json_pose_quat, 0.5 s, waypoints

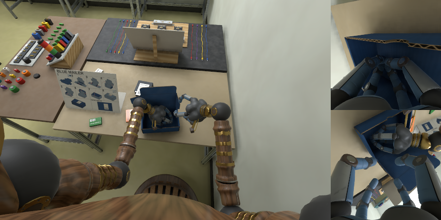R 569 -20 233, 40 54 -74, 64 42 65, 75, tips 0 -47 179, 47 0 179, 0 48 179, -47 0 179. L 583 59 21, 9 -64 -76, -77 44 -46, 0, tips 0 6 177, 10 0 181, 2 -11 181, -8 -3 179. Base. Camera 98 10 1020, 49 8 -87, 16 -99 0
{"right": {"position": [0.569, -0.020, 0.233], "rotation": [0.069, 0.407, 0.840, 0.352], "gripper": 0.075, "thumb": [0.000, -0.047, 0.179], "index": [0.047, 0.000, 0.179], "middle": [0.000, 0.048, 0.179], "ring": [-0.047, 0.000, 0.179]}, "left": {"position": [0.583, 0.059, 0.021], "rotation": [0.109, 0.418, -0.841, 0.326], "gripper": 0.000, "thumb": [0.000, 0.006, 0.177], "index": [0.010, 0.000, 0.181], "middle": [0.002, -0.011, 0.181], "ring": [-0.008, -0.003, 0.179]}, "base": [0.000, 0.000, 0.000]}

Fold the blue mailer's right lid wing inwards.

{"right": {"position": [0.590, -0.050, 0.207], "rotation": [0.058, 0.385, 0.851, 0.353], "thumb": [0.000, -0.046, 0.179], "index": [0.048, 0.000, 0.179], "middle": [0.000, 0.047, 0.179]}, "left": {"position": [0.583, 0.058, 0.014], "rotation": [0.111, 0.414, -0.836, 0.343], "thumb": [0.000, -0.023, 0.154], "index": [-0.040, 0.000, 0.136], "middle": [0.000, 0.039, 0.137], "ring": [0.039, 0.000, 0.138]}}
